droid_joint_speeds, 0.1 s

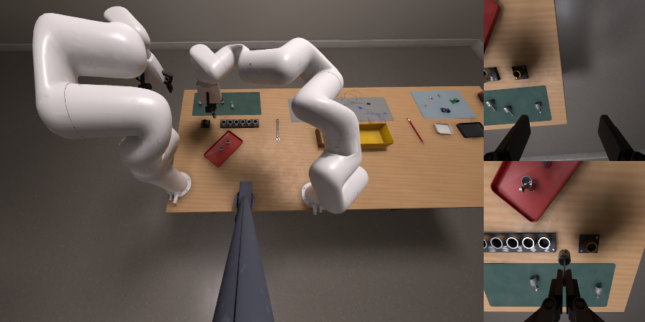R joints 47 41 10 74 -7 66 -128, 444 194 133, 0 0 -100, -10 100 0, 4. L joints -73 -26 53 131 22 67 148, 443 419 230, 0 0 -100, 0 100 0, 89. Camera -103 5 783, 37 3 -93, 8 -100 0

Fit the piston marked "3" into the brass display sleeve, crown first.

[0.21, 0.61, 0.00, -0.94, -0.06, 0.33, 0.10, 1.00, 0.00, 0.00, 0.00, 0.00, 0.00, 0.00, 0.00, 0.00]
